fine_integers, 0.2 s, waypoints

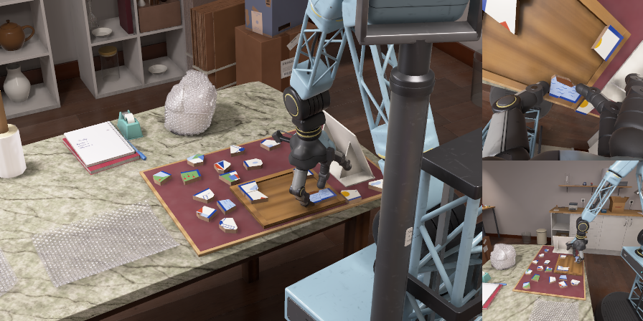R 507 -118 805, 5 -14 -99, 30 -94 15, 50, tips 0 -37 176, 30 115 164, 0 35 178, -30 115 164. Base. Camera -690 913 1878, 70 -48 -53, -57 -82 -2
50701,-11766,80529,29547,4615,392,4955,0,-3745,17595,3034,11528,16447,0,3540,17808,-3035,11505,16448,0,0,0

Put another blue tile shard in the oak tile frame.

50701,-11769,80530,29547,4616,394,4987,0,-3820,17600,3034,12328,15747,0,3494,17801,-3034,12405,15748,1,0,-2
